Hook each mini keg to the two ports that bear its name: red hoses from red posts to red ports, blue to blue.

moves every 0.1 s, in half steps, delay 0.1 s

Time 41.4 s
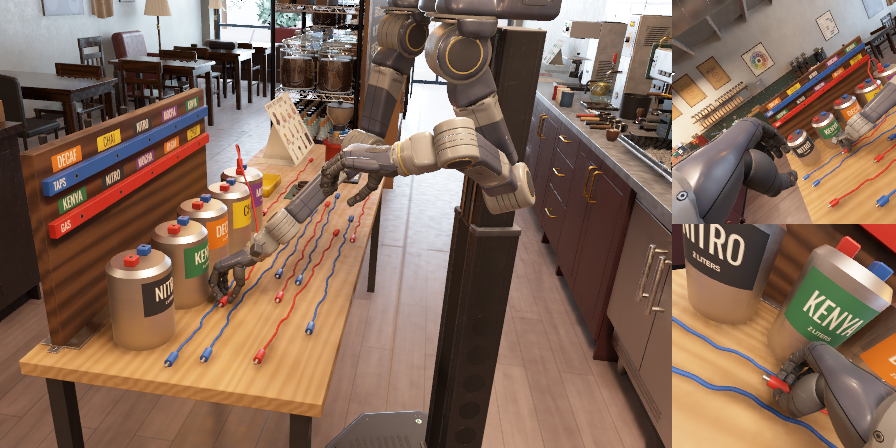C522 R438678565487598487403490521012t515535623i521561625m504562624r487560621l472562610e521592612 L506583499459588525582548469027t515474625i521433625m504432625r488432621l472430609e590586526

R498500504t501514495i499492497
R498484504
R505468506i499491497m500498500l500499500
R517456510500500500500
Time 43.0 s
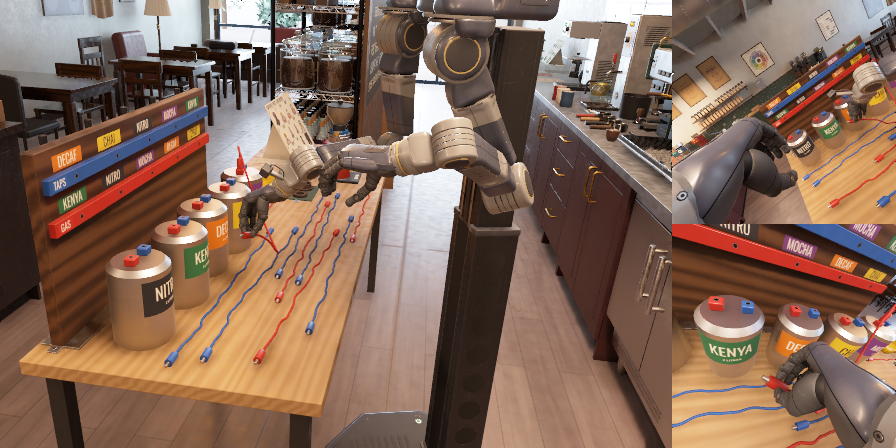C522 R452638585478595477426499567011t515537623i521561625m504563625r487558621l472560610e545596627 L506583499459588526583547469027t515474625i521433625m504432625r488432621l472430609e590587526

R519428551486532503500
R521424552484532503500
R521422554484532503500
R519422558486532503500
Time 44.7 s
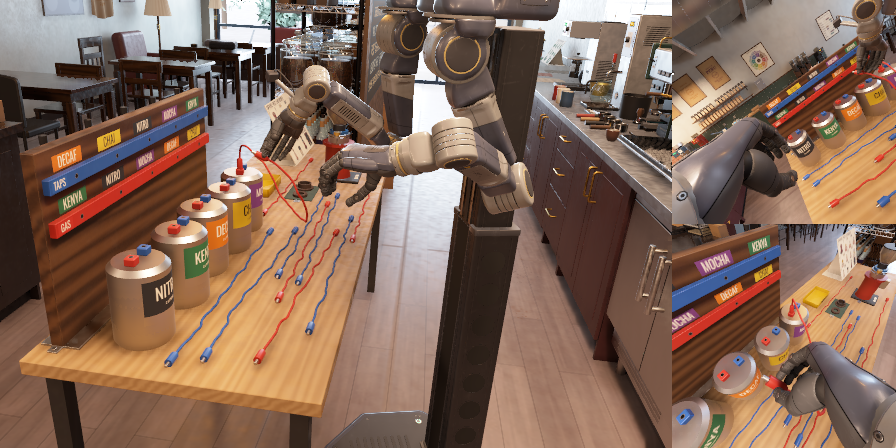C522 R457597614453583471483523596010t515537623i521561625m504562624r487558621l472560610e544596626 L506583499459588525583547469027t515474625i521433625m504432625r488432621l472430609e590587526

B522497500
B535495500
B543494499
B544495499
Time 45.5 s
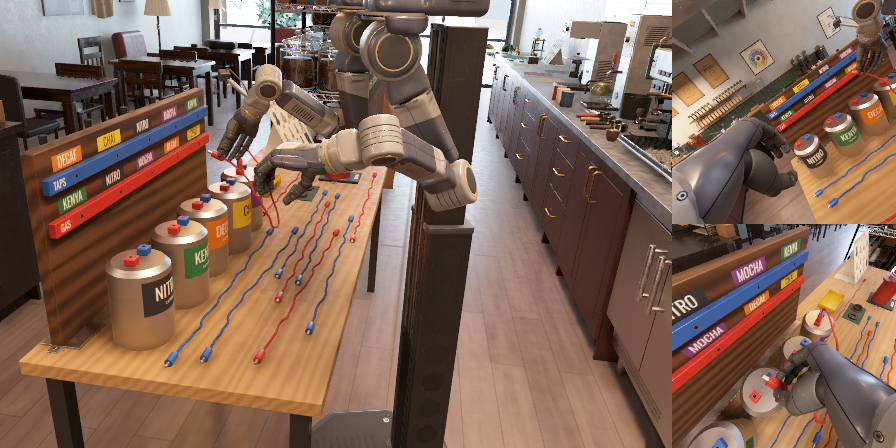C522 R428598614453584471483523596010t516537623i521561625m504562624r487558621l472560610e518596626 L476584499460588526583547469027t515474625i521433625m504432625r488432621l472430609e564586526

hold
hold
hold
hold
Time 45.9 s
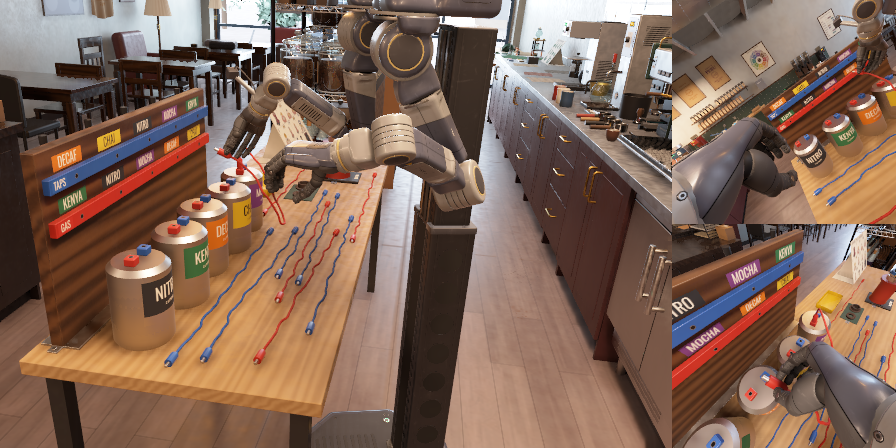C522 R433597614452583471483523596010t516537623i521561625m504562624r487558621l472560610e518596626 L481583499459587525582548469027t515474625i521433625m504432625r488432621l472430609e564586527

hold
hold
hold
hold
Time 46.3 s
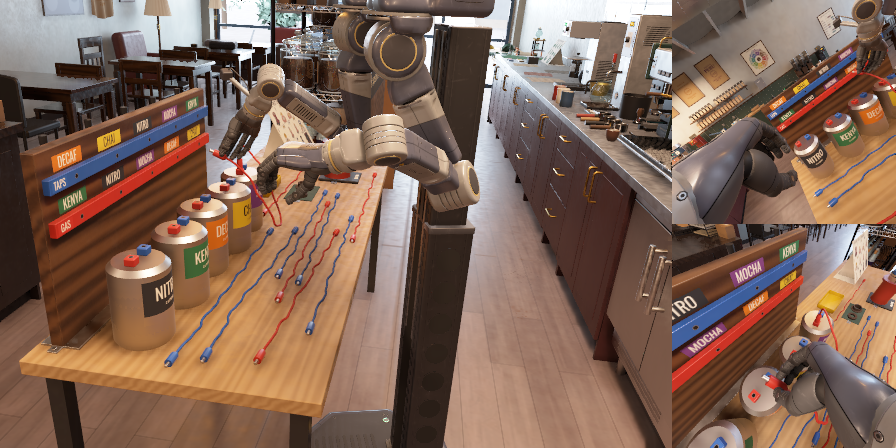C522 R430598614453583471483523596010t516537623i521561625m504562624r487558621l472560610e518596626 L478584499459588526583547469027t515474625i521433625m504432625r488432621l472430609e563587526

hold
hold
R472502497492512501500
R445502493486526503500i499487496m500497500r500499500l500499500
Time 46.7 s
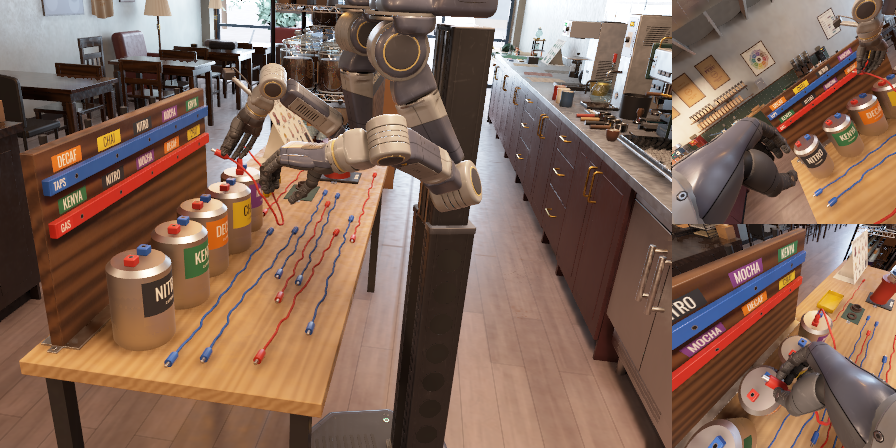C522 R430597614452583471484524596010t516537623i521561625m504562624r487558621l472560610e518596626 L479583499459588525582547469027t515474625i521433625m504432625r488432621l472430609e564586526

R439502490484530503500
R439504490482530502500
R435518494482526498500
R432536498485520491500
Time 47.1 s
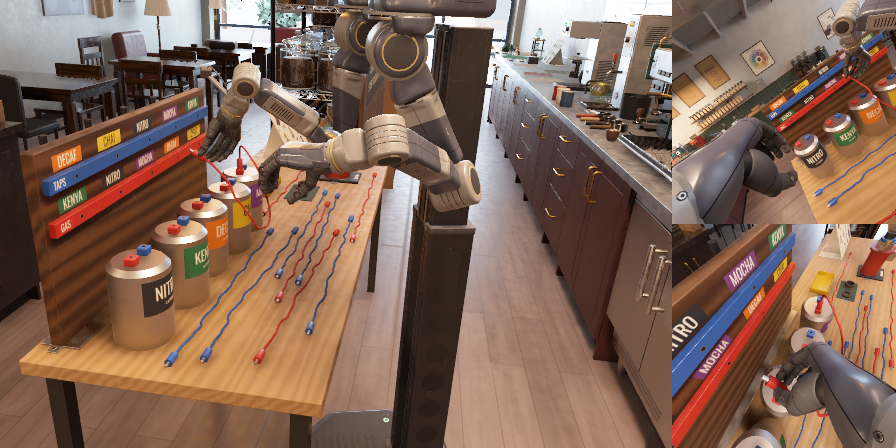C522 R415599612445579473505536593010t516537623i521561626m504562625r487557621l472559610e504595620 L479584499459588526583547469027t515474625i521433625m504432625r488432621l472430609e564587526

R436556506488508483500i499487495m500496498r500499500l500499500
R447566511492496479500
R465554511496492480500
R481534508499494486500
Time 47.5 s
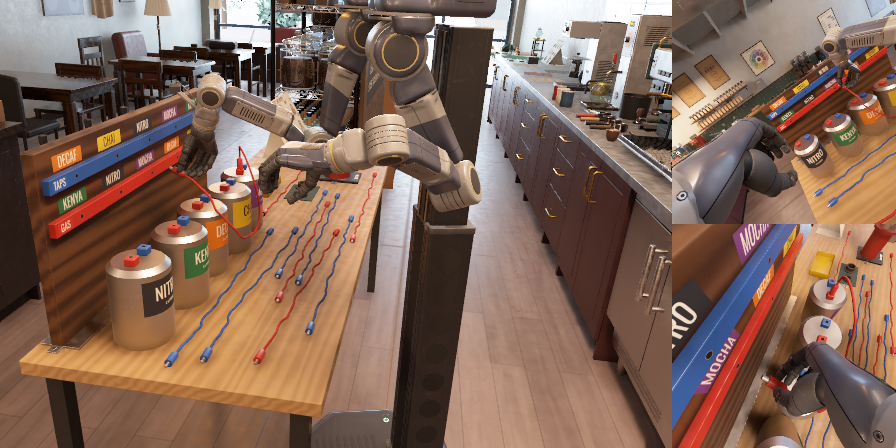C522 R403610612453583469514542590010t516536624i521560625m504562625r487556621l472558610e492592616 L479584499459588526583547469027t515474625i521433625m504432625r488432621l472430609e564586526

R492516505
hold
hold
hold
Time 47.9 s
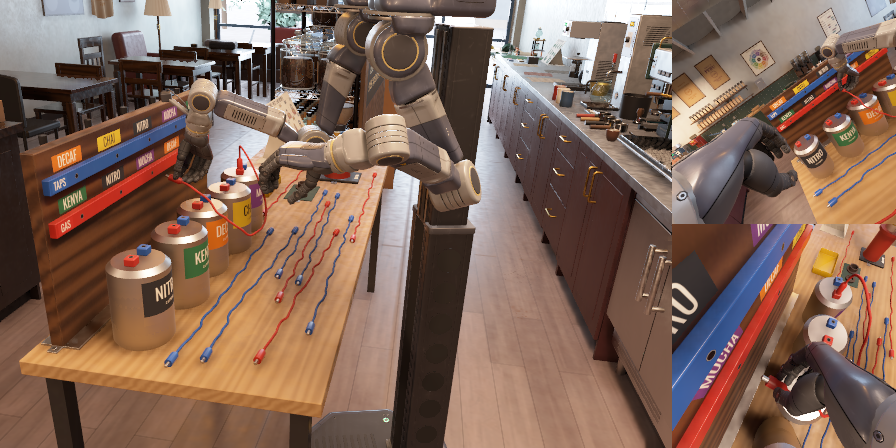C522 R400615613459585468515541590010t516536624i521560625m504562625r487556621l472558610e489591616 L479583499459588526582547469027t515474625i521433625m504432625r488432621l472430609e564586527

hold
hold
R502500500
hold
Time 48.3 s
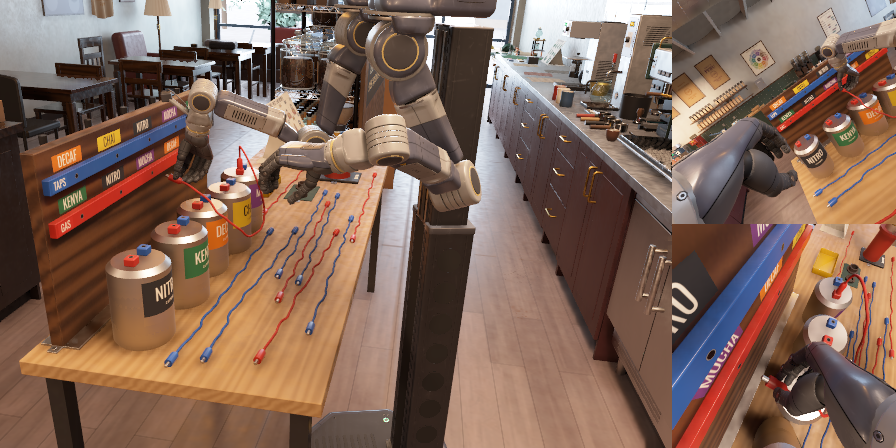C522 R400615613459585468515541590010t516536624i521560625m504562625r487556621l472558610e489591616 L479583499459588526583547469027t515474625i521433625m504432625r488432621l472430609e564586526

hold
R502498500
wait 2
R492494505497496490500
R483490508496492480500
R477488510496490476500
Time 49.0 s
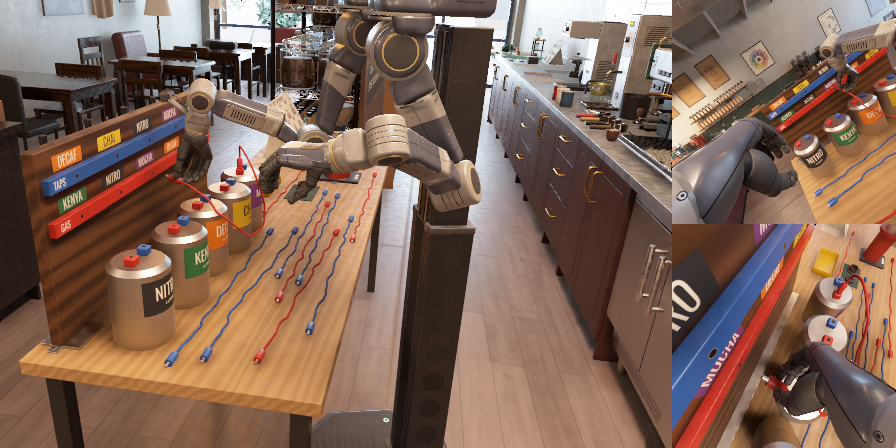C522 R400615613460586467515541590010t516536624i521560625m504562625r487556621l472558610e487590615 L479583499459588526583547469027t515474625i521433625m504432625r488432621l472430609e564586526

R477488510496490476500
R477486510496492478500
R479488508496492480500t500510497i500495499
R483492508499496488500t500508497m500499500
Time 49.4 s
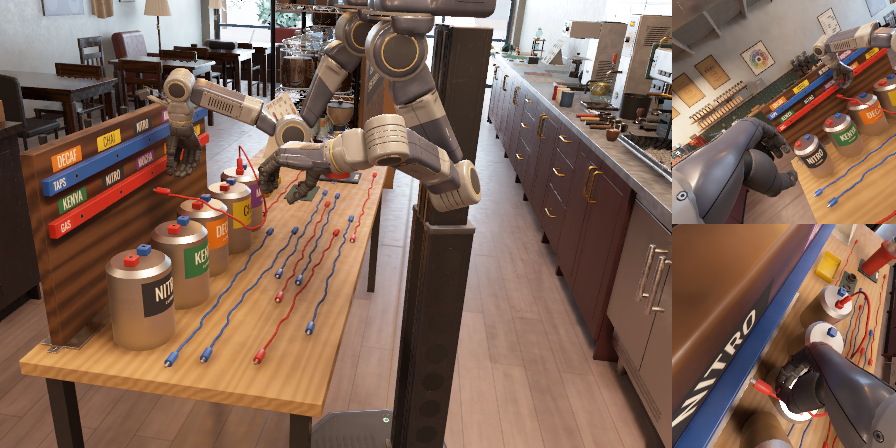C522 R395612615480590462516542590000t517544621i521554623m504559623r487556621l472558610e474583614 L479583499459588526583547469027t515474625i521433625m504432625r488432621l472430609e564586526

R486496505t498493503i500502502m500501502r500497500l500496500
R494498503500500500500t499495503i500499501m500499502r500496500l500495500
Rt499497503i500497501m500498502r500496500
Rt500501501i500495500m500496500
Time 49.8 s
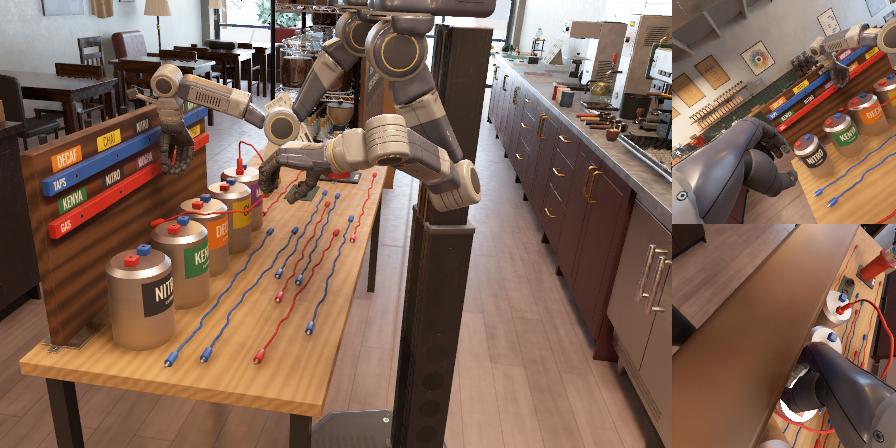C522 R391611616486591461517541590002t515541623i521556625m504559625r487553621l472555610e468579614 L479583499459588526582547469027t515474625i521433625m504432625r488432621l472430609e564586527

Rt500503500m500495500
Rm500495500
Rt500504499i500497499m500499500
Rt502515494i499491497m500498498
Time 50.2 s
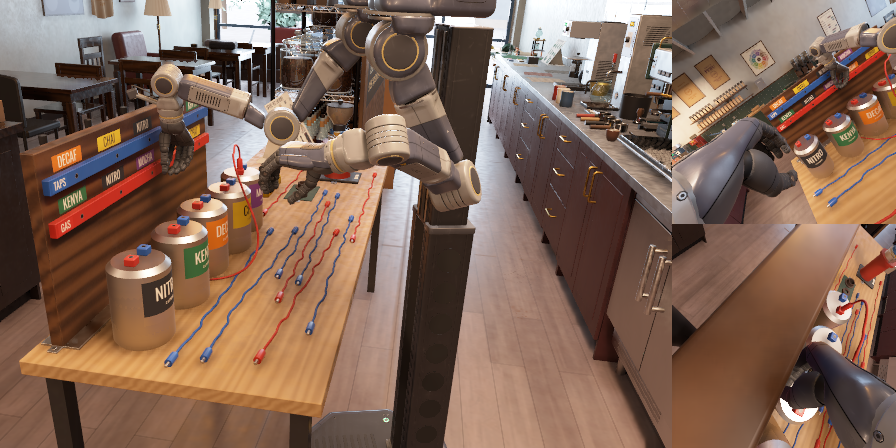C522 R391611616486591461517541590000t515541625i521552626m504554625r487551621l472553610e468579614 L479583499459588526583547469027t515474625i521433625m504432625r488432621l472430609e564586527

Rt503522491i499487495m500496497
Rt502512496i499492497m500498499
R514498499t501502500i499496499m500501501
R530498495t501501500i499497499
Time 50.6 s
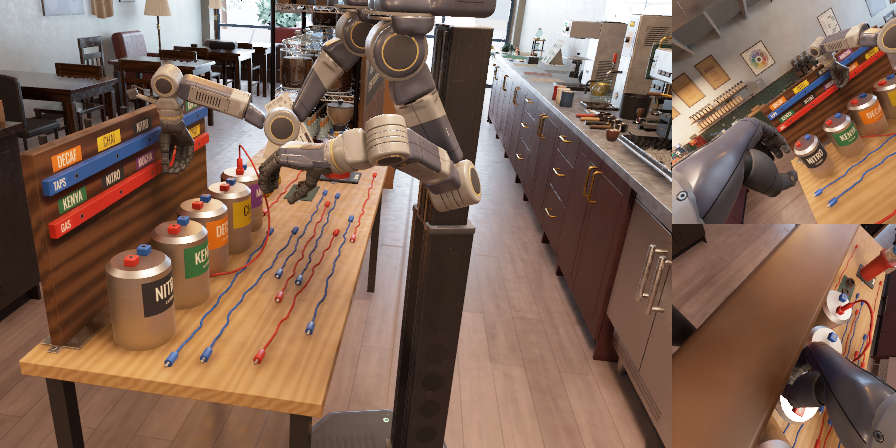C522 R391611616486591461517541590000t514546623i522552626m504552624r487551621l472553610e468579614 L479583499459588526583547469027t515474625i521433625m504432625r488432621l472430609e564586527

R533500493501502508500t501502499
R529502489502506518500m500499500
R523502488504508522500
R519504488504508522500
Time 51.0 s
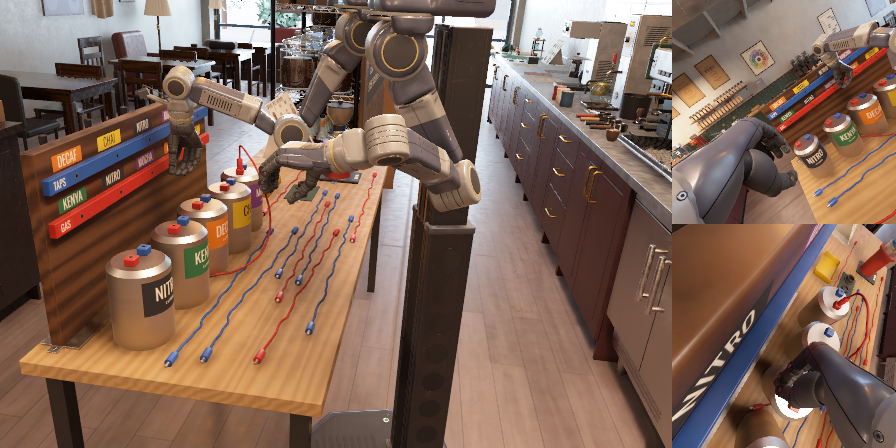C522 R396612614481590461516542590000t514542624i521550625m504553625r487551621l472553610e476584614 L479583499459588526583547469027t515474625i521433625m504432625r488432621l472430609e564586527

R517504488502510522500
R515504489502510524500t501504499
R509502493503506516500i501500500
hold
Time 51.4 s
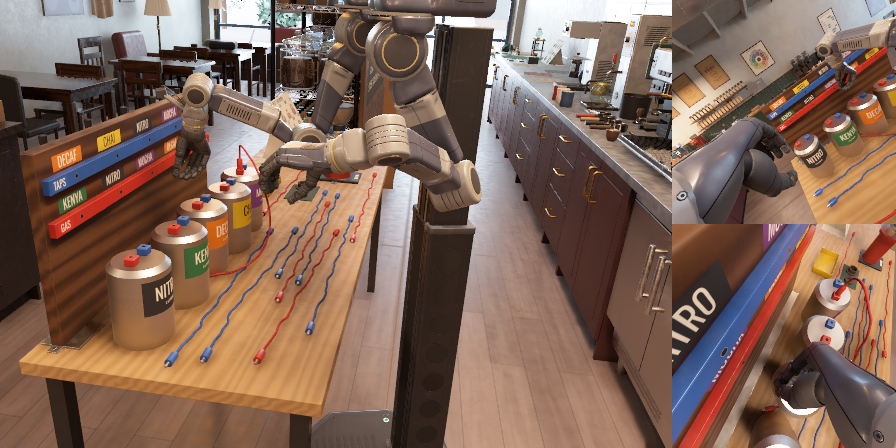C522 R400612611461586466515542590000t513541624i521550625m504552625r487551621l472553610e486590615 L479583499459588526583547469027t515474625i521433625m504432625r488432621l472430609e564586526

Rt501504498i500501500
R502500502i500501500
hold
R504498502
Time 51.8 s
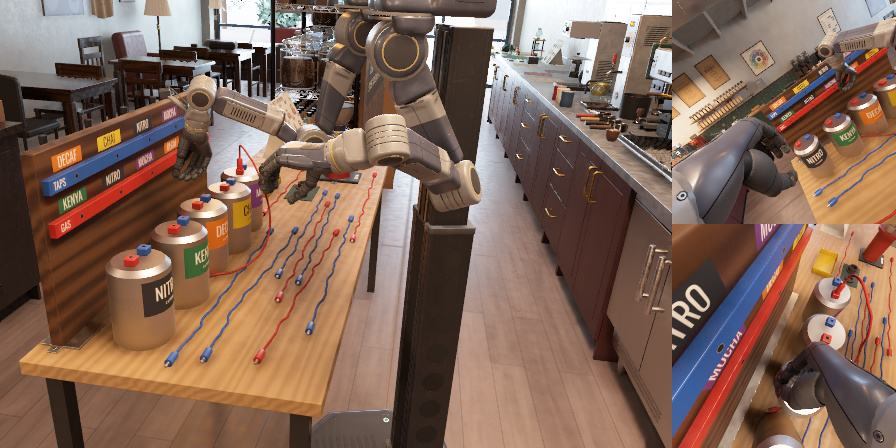C522 R400613611459585467515542590000t513541624i522549625m504552625r487551621l472553610e488590615 L479583499459588526583547469027t515474625i521433625m504432625r488432621l472430609e564586526

R528472497t501502499i501503501m500501500r500501500l500502500
R560442493t501500500i501507502r500502500
R578438493503492508500t501490500i500510500m500509500r500510500l500509500
R584452496507482513500t501495500i500508501m500502500r500503500l500503500
